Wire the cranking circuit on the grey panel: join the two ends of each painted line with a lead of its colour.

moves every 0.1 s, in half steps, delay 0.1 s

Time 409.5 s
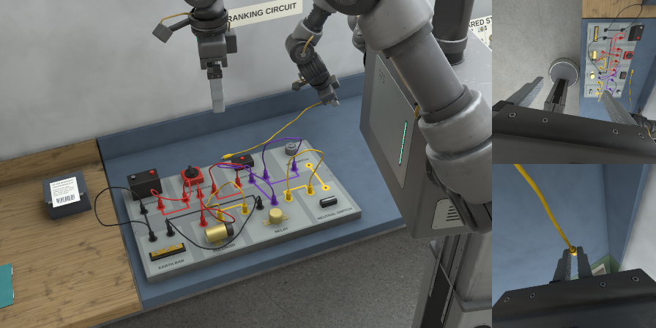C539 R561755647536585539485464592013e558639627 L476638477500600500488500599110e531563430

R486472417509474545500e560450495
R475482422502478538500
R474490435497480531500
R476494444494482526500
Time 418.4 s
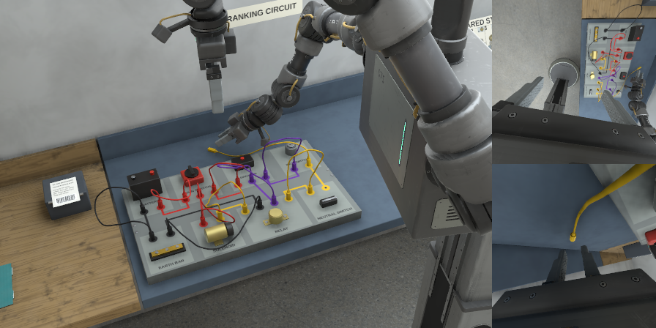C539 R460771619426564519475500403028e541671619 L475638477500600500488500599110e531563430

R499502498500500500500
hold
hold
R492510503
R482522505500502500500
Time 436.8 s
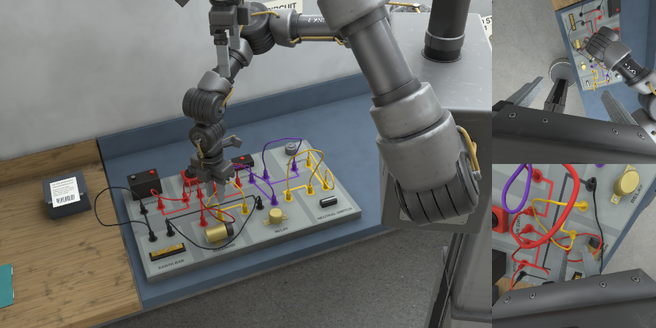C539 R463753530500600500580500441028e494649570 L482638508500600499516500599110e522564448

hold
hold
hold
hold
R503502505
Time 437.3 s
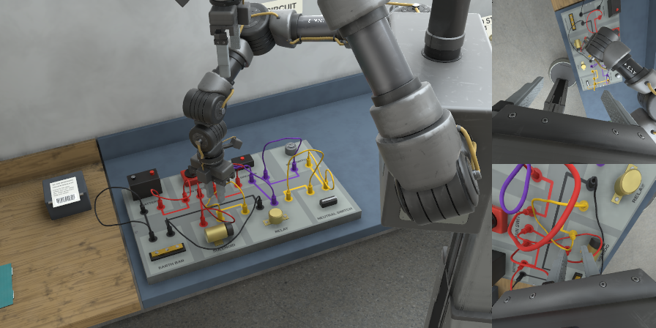C539 R463753530500600500580500440028e495650570 L482638508500600499516501599110e522564448

R508506512
R513514518
R515522521
R515536519
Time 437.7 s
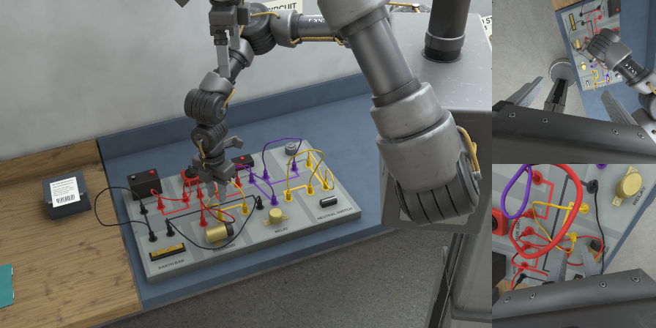C539 R465755532500600500580500440028e496652573 L482638508500600499516500599110e522564448

R511546512500500500494
R506556505
R501558502
R500556500
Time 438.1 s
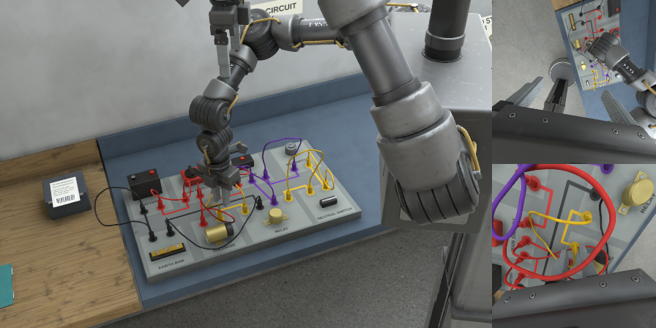C539 R467764534500600500580500440022e497658572 L482638508500600499516501599110e522564448

R500546500
R500534500
R500524500
R500514500
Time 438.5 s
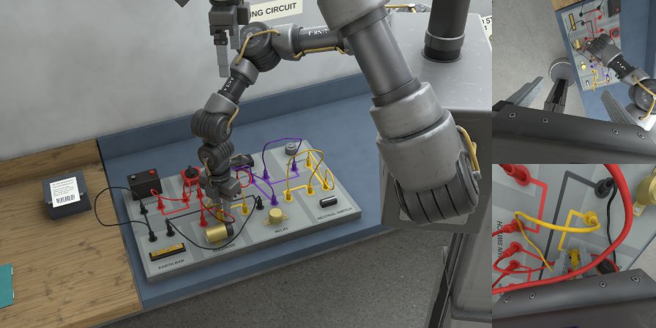C539 R467772534500600500580500441022e497663570 L482638508500600499516501599110e522564448

hold
R500502500
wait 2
R500500500
R500502500
R499504498
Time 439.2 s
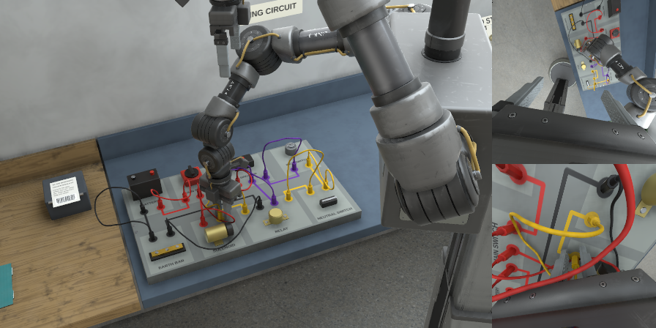C539 R467774535500600500580500440022e497665570 L482638508500600499516501599110e522564448

R501504497
R501504497
R500504500
hold
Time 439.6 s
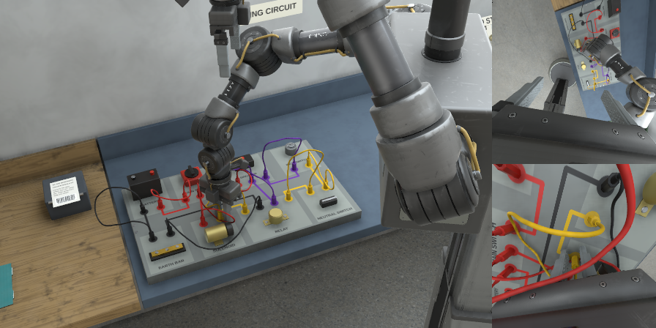C539 R466774534500600500580500440022e497665569 L482638508500600499516501599110e522564448

R500502500
R500500500
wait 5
R499498498
R498498497
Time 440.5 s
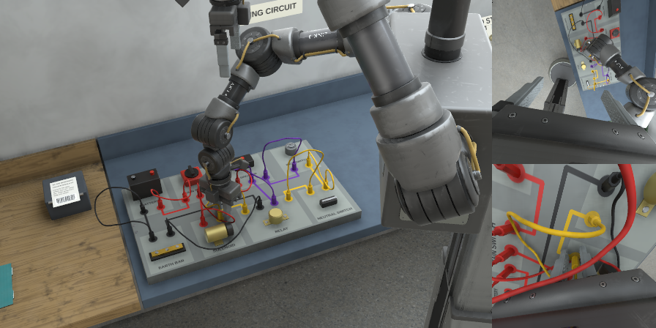C539 R466775534500600500580500440022e497665569 L482638508500600499516501599110e522564448

R494498492
R493500490
R493500490
R494500492
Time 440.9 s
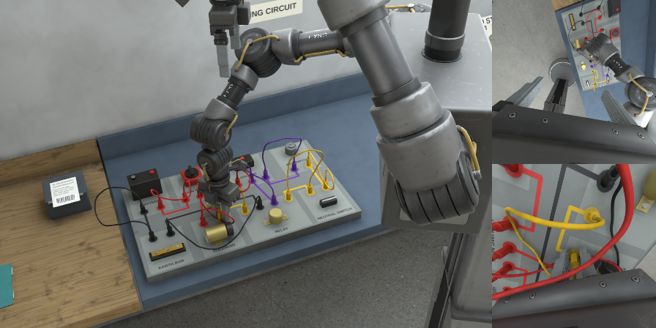C539 R465774533500600500580500440022e497665568 L482638508500600499516501599110e522564448

R494500492
R494500492
R495500493
R497500495
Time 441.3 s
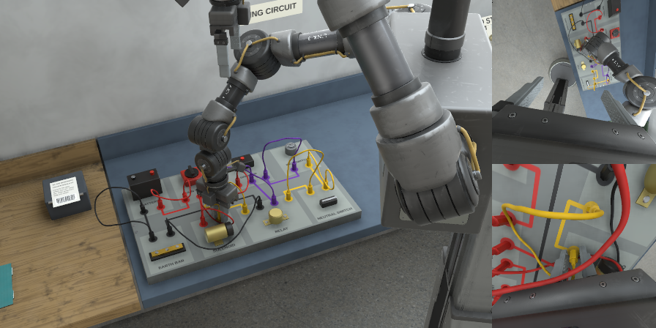C539 R464775531500600500580500440022e496666566 L482638508500600499516501599110e522564448

R498500497
hold
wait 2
R501498502500502500497
R502494503500502500490
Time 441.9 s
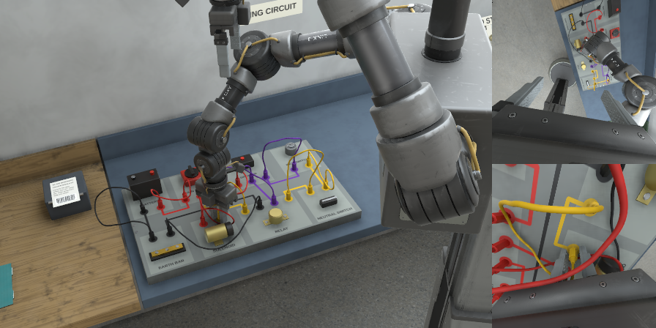C539 R464775531500600500580500440022e496666565 L482638508500600499516501599110e522564448

R503494505500500500490
R502498503500500500490
R501500502500500500493
R501500502500500500493
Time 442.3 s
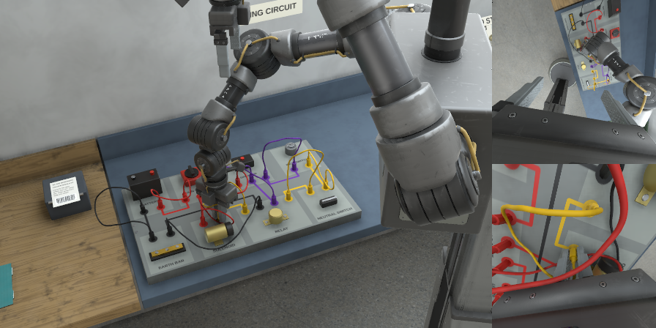C539 R464774531500600500580500440014e496665566 L482638508500600499516501599110e522564448

R501500502500500500494
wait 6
R501502502
R501504502
R501508502
R501510502
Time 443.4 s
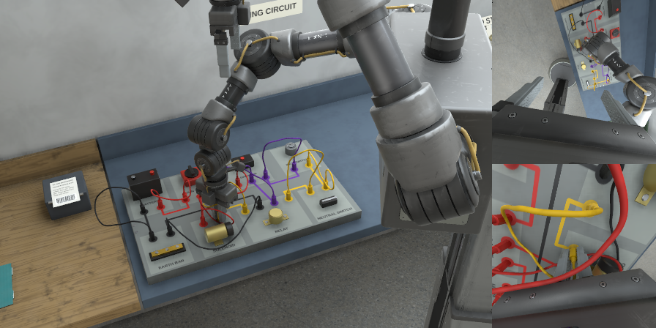C539 R464774531500600500580500440013e496665567 L482638508500600499516500599110e522564448

R501514502
hold
R501514502
hold
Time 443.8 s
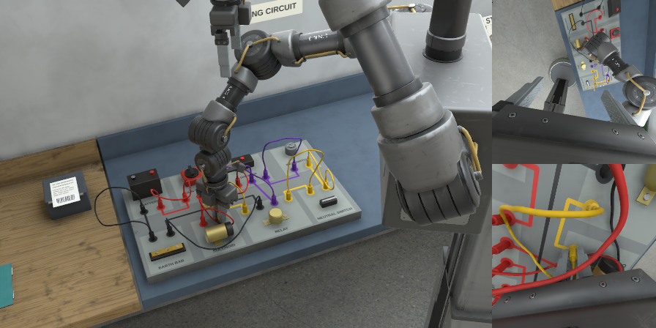C539 R464775531500600500580500440013e496666566 L482638508500600499516500599110e522564448

hold
R501506502
R501502502
R501500502
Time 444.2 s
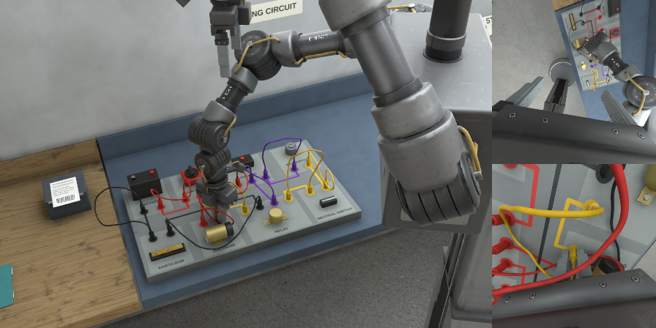C539 R464775531500600500580500440013e496666566 L482638508500600499516500599110e522564448

R501498502
hold
R501496502
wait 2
R501498502502500499510
R500498500500500500506
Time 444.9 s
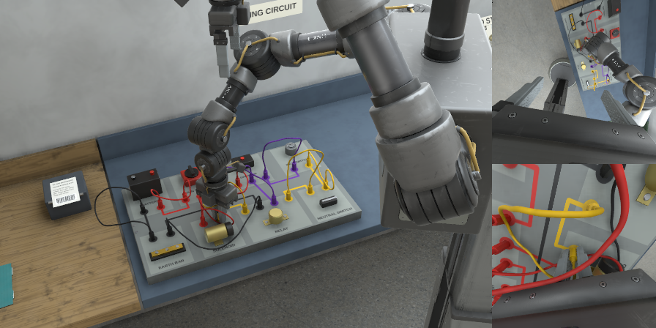C539 R464775531500600500580500440013e496666566 L482638508500600499516500599110e523564448

hold
R501498497
R500496500
R500496500
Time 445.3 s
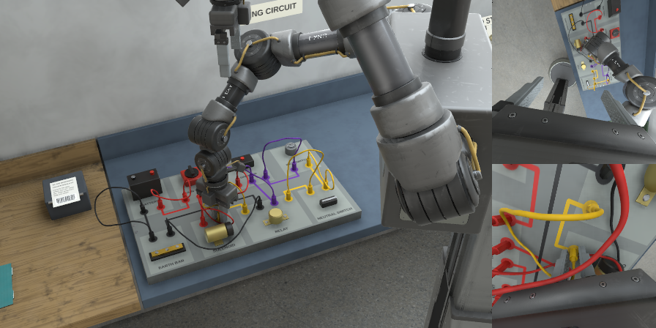C539 R464774531500600500580500440019e496666566 L482638508500600499516501599110e522564448

R500496500
hold
hold
hold
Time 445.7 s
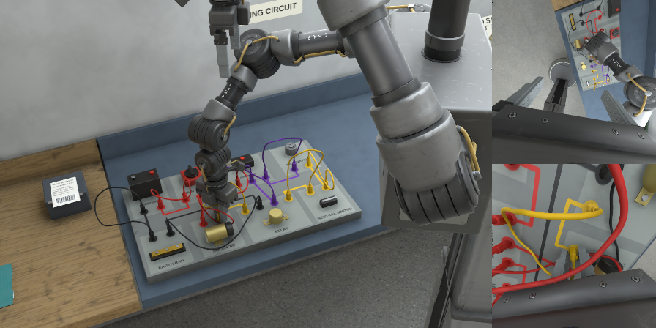C539 R464774531500600500580500440019e496665567 L482638508500600499516501599110e522564448

hold
R500500500502500499481
hold
hold
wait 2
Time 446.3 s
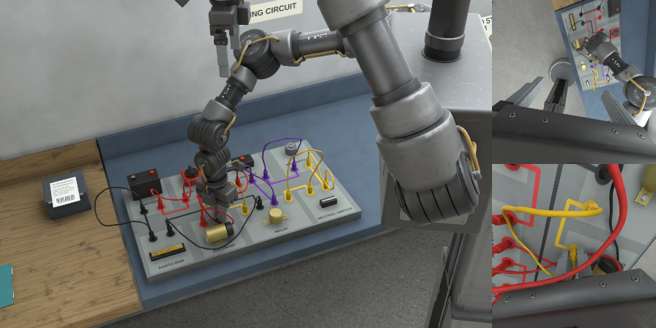C539 R464774531500600500580500440013e496665566 L482638508500600499516501599110e522564448

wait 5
R500502500
R500506500
R500510500
R500512500
R500516500
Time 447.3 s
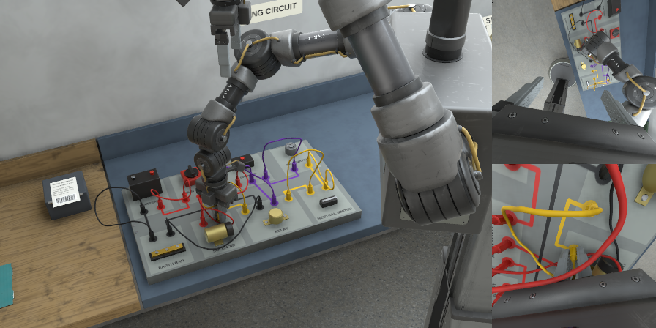C539 R464774531500600501580500440013e496665566 L482638508500600499516501599110e522564448

R500518500
hold
hold
hold
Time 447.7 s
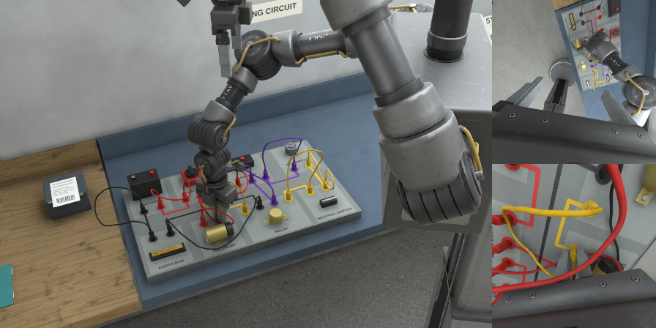C539 R464774531500600501580500440012e496666565 L483638508500600500516500599110e522564448

R500512500
R500506500
R500502500
R500498500
R500496500
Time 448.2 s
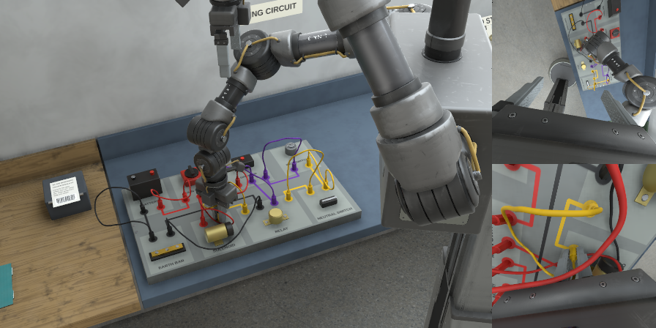C539 R464774531500600501580500440012e496665566 L482638508500600499516501599110e522564448

hold
hold
R500498500498500501512
R500498500498500501513
R502496499
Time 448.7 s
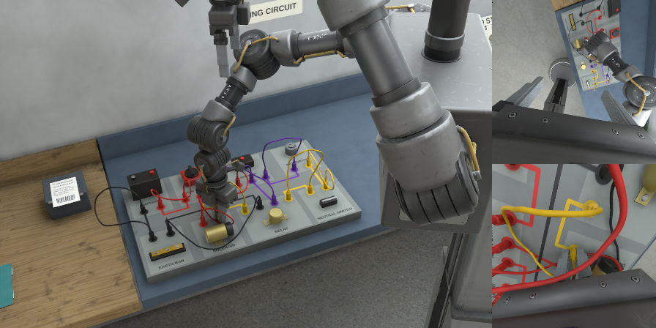C539 R464774531500600500580500440013e496665566 L482638508500600499516501599110e523564448

R502492499
R502476499
R500460500
R499440498
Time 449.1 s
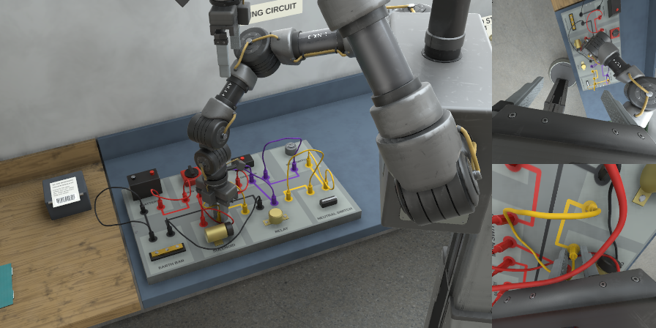C539 R464772531500600500580500440025e496664567 L482638508500600499516501599110e522564448

R497430495500500500503
R495426493
R495436493
R497452495
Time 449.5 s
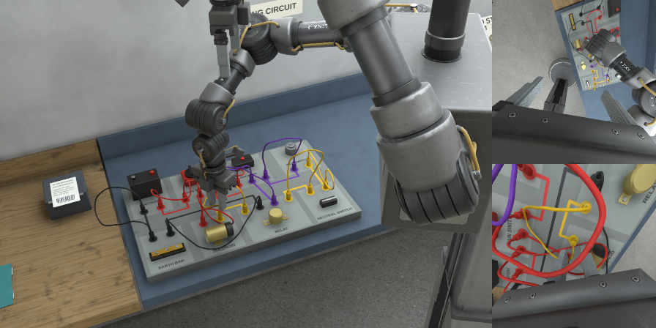C539 R464760531500600500580500440029e495656570 L482638508500600499516501599110e522564448

R498472497
hold
hold
hold
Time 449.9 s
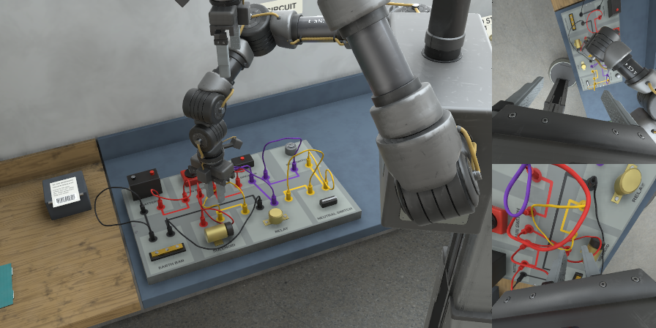C539 R463753530500600500580500440028e495651571 L482638508500600499516501599110e522564448

hold
hold
R502478499500500500512
R501450502
R499408503
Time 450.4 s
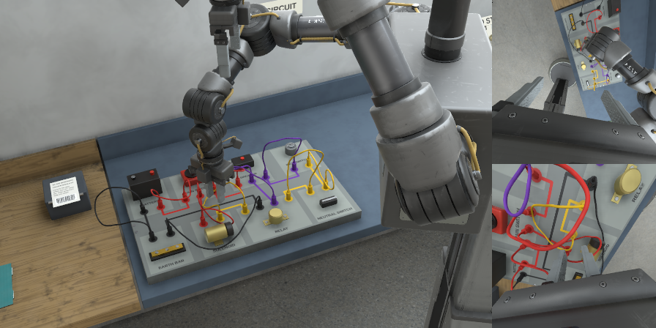C539 R463752530500600500580500440032e495651571 L482638508500600499516501599110e522564448

R502380506
R502358513e512398521
R504358524500502500500
R508372550496514501500e540398555
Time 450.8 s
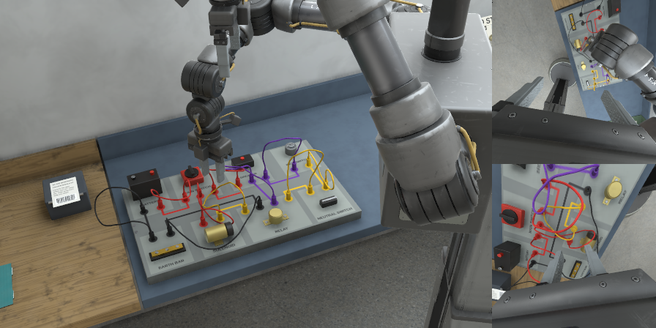C539 R463732531499600500580500440040e496636575 L482638508500600499516501599110e522564448

R516396579490528502500e562420586
R522432606484540501500e579454611
R529466616478544500500e592492622
R533492618474546498500
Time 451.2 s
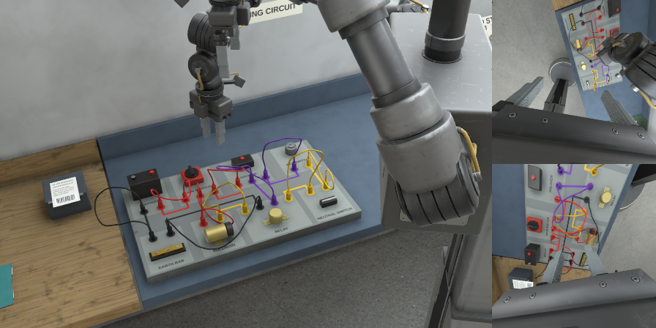C539 R466711544497600494570498428040e507621590 L482638508500600500516500599110e522564448

R537502613472546495500
R542508602473546492500
R546510595472546491500
R552510588471548486500
